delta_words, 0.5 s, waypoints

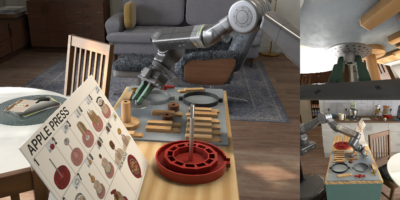R -49 494 1279, -57 72 -40, 57 -1 -82, 22. Base. Camera 561, 0 36 93, 100 1 0

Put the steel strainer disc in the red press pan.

R right 77 up 101 near 155 tipnear 1 ccw 31 tipright 1 close 22 B500500500
